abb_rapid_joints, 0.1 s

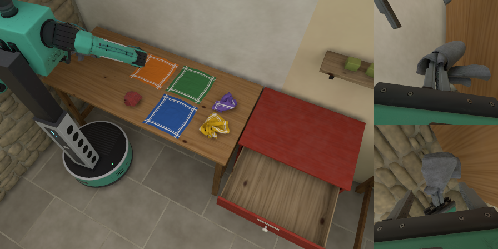R joints 38 39 -87 101 -78 9 -134, 440 19 1018, 18 89 -41, -38 -32 -87, 90. L joints -29 9 -17 109 -4 -4 -94, 426 125 996, 91 -31 -27, -21 22 -95, 4. Torso joints 938. Base. Camera -707 -1181 2385, 48 20 -85, 33 -94 -4
T_ROB_R: MoveAbsJ [38.0,38.8,-87.3,101.2,-78.4,8.9,-134.2], vmax, fine, tool0;
T_ROB_R: g_MoveTo 90.1;
T_ROB_L: MoveAbsJ [-28.9,9.5,-16.9,109.3,-4.4,-4.4,-93.6], vmax, fine, tool0;
T_ROB_L: g_MoveTo 3.5;
Set_torso [937.7];
Set_base [0.0,0.0,0.0];

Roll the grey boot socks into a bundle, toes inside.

T_ROB_R: MoveAbsJ [38.3,38.8,-87.6,101.3,-78.6,8.7,-133.7], vmax, fine, tool0;
T_ROB_L: MoveAbsJ [-29.3,8.3,-15.8,109.5,13.7,-4.8,-87.8], vmax, fine, tool0;
T_ROB_L: g_MoveTo 0.0;
Set_torso [936.6];
Set_base [0.0,0.1,0.0];
